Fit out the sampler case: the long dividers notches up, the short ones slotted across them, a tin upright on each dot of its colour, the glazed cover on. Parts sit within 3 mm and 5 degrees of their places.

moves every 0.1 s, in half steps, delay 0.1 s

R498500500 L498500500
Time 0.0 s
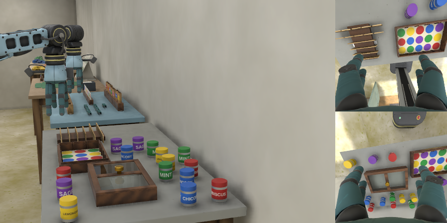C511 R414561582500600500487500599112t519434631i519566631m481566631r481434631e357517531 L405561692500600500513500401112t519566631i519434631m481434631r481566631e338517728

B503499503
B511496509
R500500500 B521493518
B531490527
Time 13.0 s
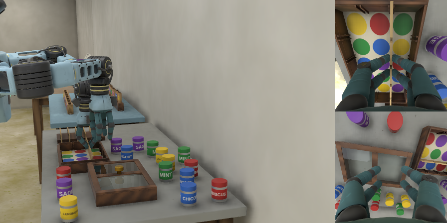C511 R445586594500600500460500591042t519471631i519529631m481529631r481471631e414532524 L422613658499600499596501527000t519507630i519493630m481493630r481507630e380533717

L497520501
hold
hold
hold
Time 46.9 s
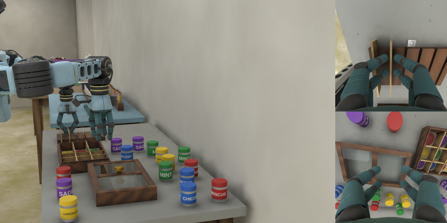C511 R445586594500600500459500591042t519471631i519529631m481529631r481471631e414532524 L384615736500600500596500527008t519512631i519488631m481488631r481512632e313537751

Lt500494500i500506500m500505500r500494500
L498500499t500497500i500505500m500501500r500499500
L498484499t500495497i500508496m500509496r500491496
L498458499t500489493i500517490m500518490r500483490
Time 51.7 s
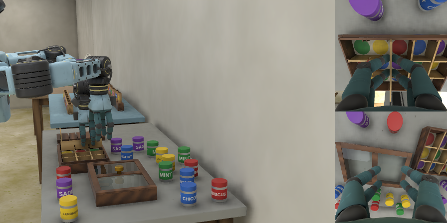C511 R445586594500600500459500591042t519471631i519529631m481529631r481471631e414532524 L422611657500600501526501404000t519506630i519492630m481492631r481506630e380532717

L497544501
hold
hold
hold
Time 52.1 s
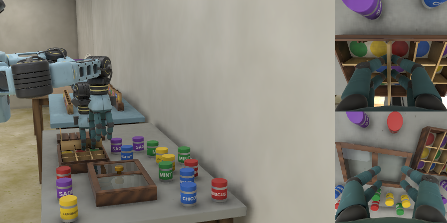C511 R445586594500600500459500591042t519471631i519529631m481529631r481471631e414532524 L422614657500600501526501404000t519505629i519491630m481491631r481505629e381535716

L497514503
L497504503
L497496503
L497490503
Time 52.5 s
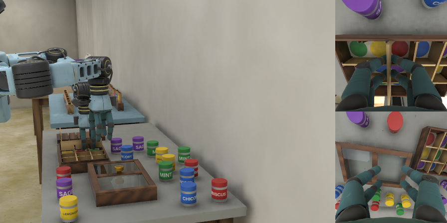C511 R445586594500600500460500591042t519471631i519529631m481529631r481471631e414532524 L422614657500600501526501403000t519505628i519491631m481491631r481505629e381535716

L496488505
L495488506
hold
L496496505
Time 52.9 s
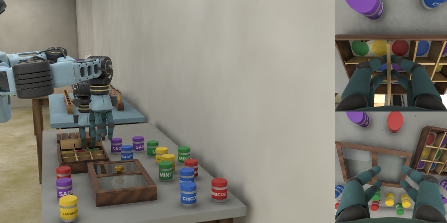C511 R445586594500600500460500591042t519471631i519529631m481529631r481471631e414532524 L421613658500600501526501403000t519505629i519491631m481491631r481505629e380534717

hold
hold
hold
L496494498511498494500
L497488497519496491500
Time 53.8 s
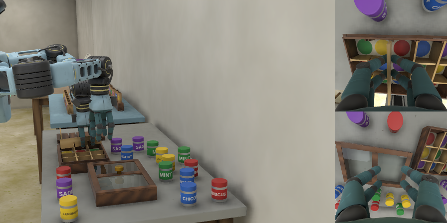C511 R445586594500600500460500591042t519471631i519529631m481529631r481471631e414532524 L421611658504599510528508404000t519505629i519491631m481491631r481505629e382531714

hold
hold
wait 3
L498502499
L498508499
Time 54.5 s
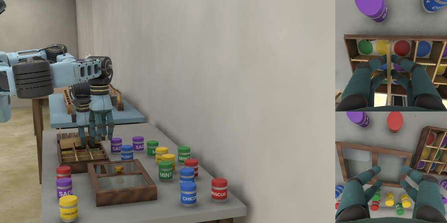C511 R445586594500600500460500591042t519471631i519529631m481529631r481471631e414532524 L421611658504599511528509404000t519505629i519491631m481491631r481505629e382531714

L496512498
L496512500
L494510499499500502500
L494510499498500505500
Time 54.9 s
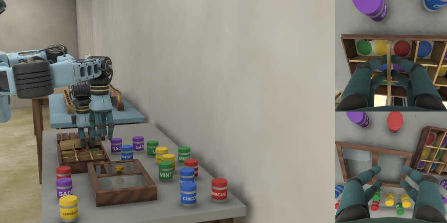C511 R445586594500600500460500591042t519471631i519529631m481529631r481471631e414532524 L421612657504599511528509404000t519505629i519491631m481491631r481505629e382532714

L496514500497500507500
L500520500496500509500
L500528500497500507500
L500532500
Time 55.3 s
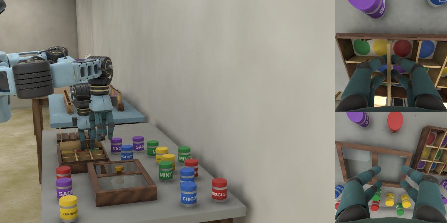C511 R445586594500600500460500591042t519471631i519529631m481529631r481471631e414532524 L421615657500600509527509404000t519505629i519491631m481491631r481505629e382533713

L499534502499500502500
L499526502
L497516501
hold
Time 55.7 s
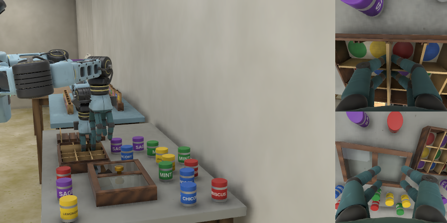C511 R445586594500600500460500591042t519471631i519529631m481529631r481471631e414532524 L421619657498600508527509404000t519505629i519491631m481491631r481505629e383536713

L497506501
hold
hold
L497500501500500500500
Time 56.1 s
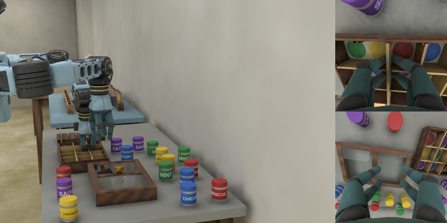C511 R445586594500600500460500591042t519471631i519529631m481529631r481471631e414532524 L421620657498600508527509404000t519505629i519491631m481491631r481505629e383537712

hold
hold
hold
L497500501500500500500
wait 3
Lt500488494i500522488m500523487r500481489
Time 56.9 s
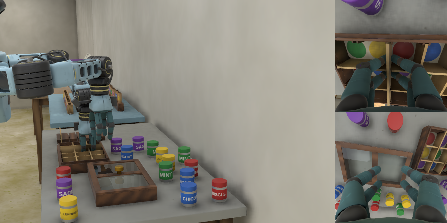C511 R445586594500600500460500591042t519471631i519529631m481529631r481471631e414532524 L421619657497600508527509404000t519505629i519491631m481491631r481505629e383537712

Lt500494498i500511495m500512495r500490496
Lt500501500i500499500m500499500r500501500
Lt500502500i500498500m500498500r500502500
Lt500504500i500496500m500496500r500504500
hold
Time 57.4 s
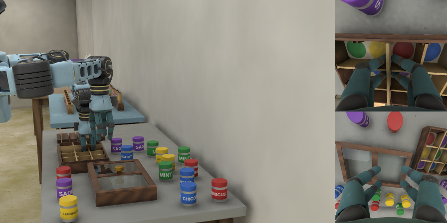C511 R445586594500600500460500591042t519471631i519529631m481529631r481471631e414532524 L421619657497600508527509404002t519507629i519489631m481489632r481507630e383537712

hold
Lt500503501m500498500r500504501
Lt500504501i500499500r500504501
L499494502495500498500r500504501
L498486504485500493500t500503501i500499500r500503501
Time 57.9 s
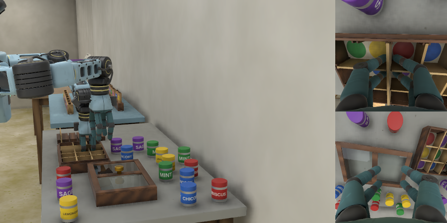C511 R445586594500600500460500591042t519471631i519529631m481529631r481471631e414532524 L421620657497600508527509404010t519512630i519486631m481486631r481511630e383537712

L499478506484500493500
L498472508r500502500
L498476505
hold
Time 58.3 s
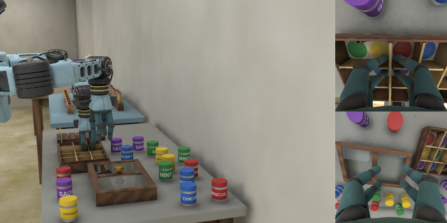C511 R445586594500600500459500591042t519471631i519529631m481529631r481471631e414532524 L421617658500600501527501404013t519514631i519485631m481485631r481514631e381536717

L499492502497500501500
hold
hold
hold
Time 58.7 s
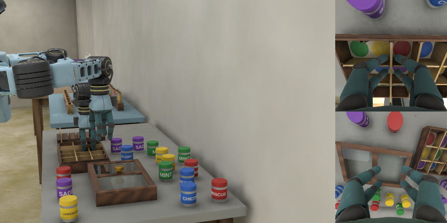C511 R445586594500600500460500591042t519471631i519529631m481529631r481471631e414532524 L421615658500600500527500404013t519514631i519485631m481485631r481515631e380535718

Li500502500m500502500r500499500
Lt500496500i500505500m500506500r500496500
Li500505500
Lt500496500i500505500m500506500r500496500
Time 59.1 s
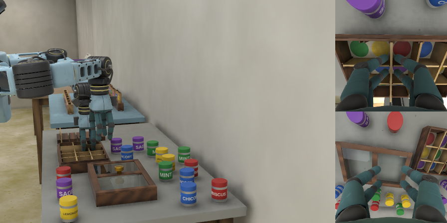C511 R445586594500600500460500591042t519471631i519529631m481529631r481471631e414532524 L421615658500600500527500404009t519513631i519488631m481488632r481513631e380535718

Lt500496500i500505499m500506499r500496500
Lt500496500i500505499r500496500
L497500501501500498500t499500500i500505500m500501499r500496500
L496504500503500493500t500498499i500504499m500505498r500497499
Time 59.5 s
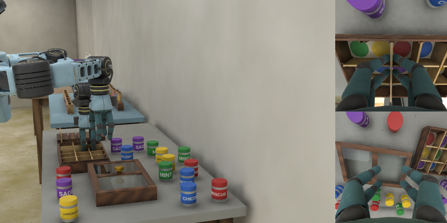C511 R445586594500600500460500591042t519471631i519529631m481529631r481471631e414532524 L421615658500600500527500404001t519509631i519492631m481492632r481510631e380535718

L496512500503500488500t500491496i500512494m500514493r500488494
L496518500t500485493i500520488m500522488r500480489
L496520500t500484492i500523486m500524486r500478487
L496516498502500496500t500485492m500523487r500479488
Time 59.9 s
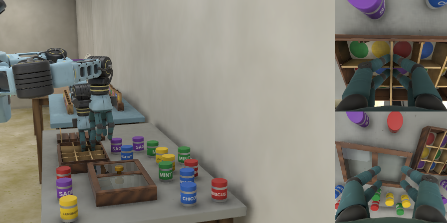C511 R445586594500600500459500591042t519471631i519529631m481529631r481471631e414532524 L421616658505600501527500404000t519508631i519493631m481494630r481508630e380535718

hold
Li500522487
Lt500486493
hold
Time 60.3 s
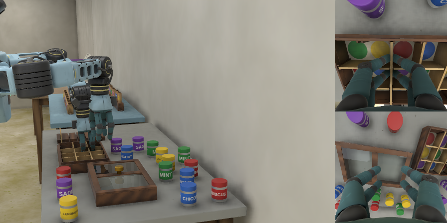C511 R445586594500600500460500591042t519471631i519529631m481529631r481471631e414532524 L421618658506600502527500404000t519508630i519494631m481494630r481508630e380536718

hold
L497506501
L497508501499500497500
hold
hold
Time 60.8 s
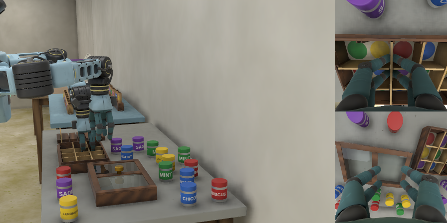C511 R445586594500600500460500591042t519471631i519529631m481529631r481471631e414532524 L421618658506600502527500404000t519508630i519494631m481494630r481508630e380536718

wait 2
Lt500493497i500512494m500512495r500489495
Lt500501500i500501500m500501500r500501500
L497502501t500502500i500498500m500498500r500502500
L497496501t500504500i500496500m500496500r500504500
L497472501500498500500t500505500i500493500m500493500r500505500
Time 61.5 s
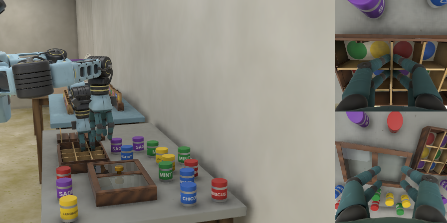C511 R445586594500600500460500591042t519471631i519529631m481529631r481471631e414532524 L421618658507600501527499404001t519510631i519492631m481492631r481510631e380536718

L497446503500494500500t500505500i500493500r500505500
L490426513500480500500t500503500i500496500r500503500
L481424527500468500500i500498500
L469440549499458502500
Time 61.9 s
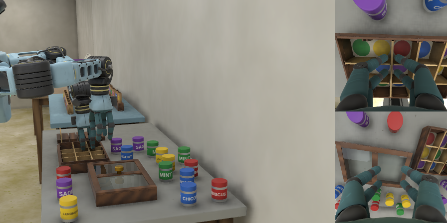C511 R445586594500600500460500591042t519471631i519529631m481529631r481471631e414532524 L420612659507600501531499405013t519515631i519486631m481486631r481515631e379533720

L458460569497454501500
L450480580497450501500
L447490586497450501500e432486568
L447498588498450504500e429490564
